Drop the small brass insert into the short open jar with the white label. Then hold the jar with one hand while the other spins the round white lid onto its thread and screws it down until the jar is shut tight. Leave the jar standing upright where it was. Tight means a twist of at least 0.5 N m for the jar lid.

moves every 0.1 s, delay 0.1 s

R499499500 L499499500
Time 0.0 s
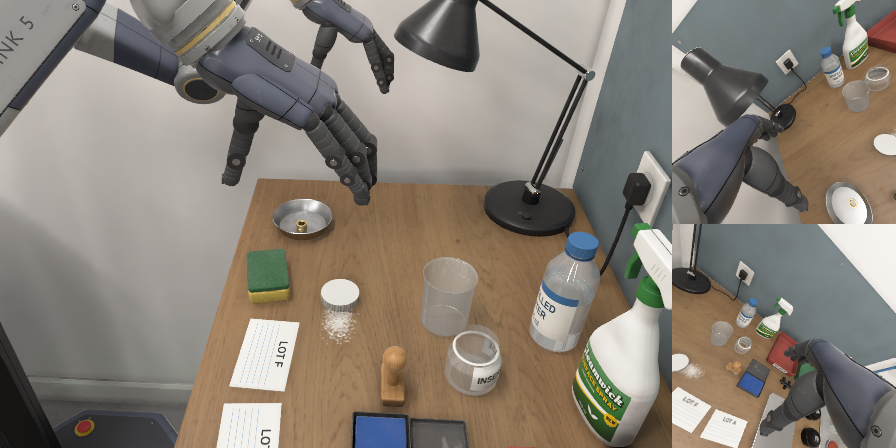C537 R490568362500600500600500494096t515488623i521606624m504606625r487607622l472604602e421559312 L503591466500600500400500506096t515512623i521394624m504394625r487393622l472396602e438599499

hold
Ri501500500r500489501l500498501
R498500501i502500500m501500500r500458494l502476507
Rm502500500r502437467l506446496
Rm502500500r503449447l507439468 L498500501
Ri501500500r502476456l505461455
Rr501496479l501489465
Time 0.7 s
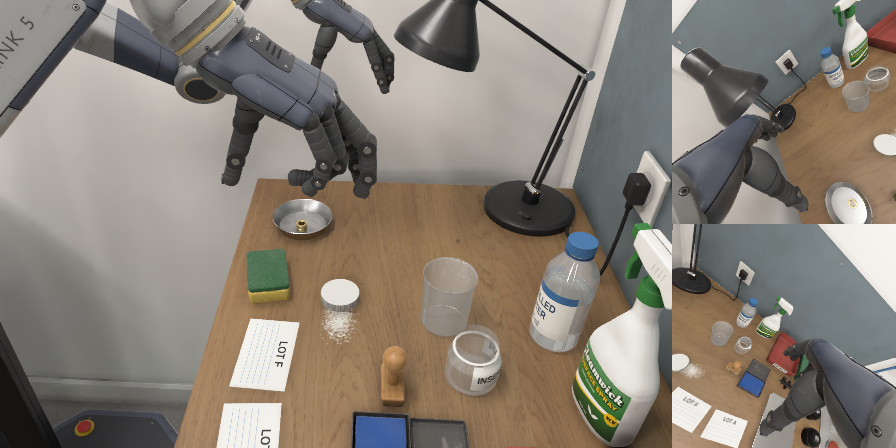C537 R490568362500600500600500494096t515488623i523606624m506606625r489543591l477550598e421559312 L503591466500600500400500506096t515512623i521394624m504394625r487393622l472396602e438599499

Rl500501483 L499499500
Rr500500498
Rr500501496l501500497
Li501500500r500511501l500502501
Rr500500498 Li502500500m501500500r500542494l502524507
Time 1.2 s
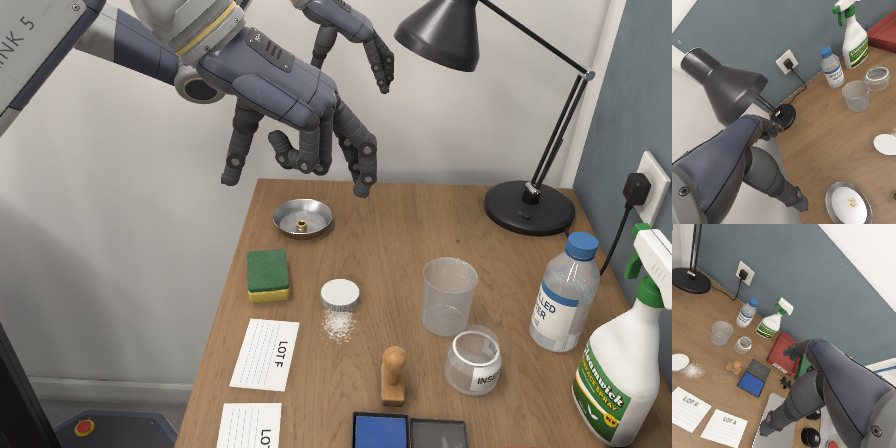C537 R490568362500600500600500494096t515488623i524605624m506606625r490540569l479539560e421559312 L503591466500600500400500506096t515512623i521394624m504394625r487393622l472396602e438599499

Rr500500499 Li502500500m502500500r502564467l506554496
Lr503551448l507561468
Ll504538454
Li501500500r501504479l502512463
Ll500500483
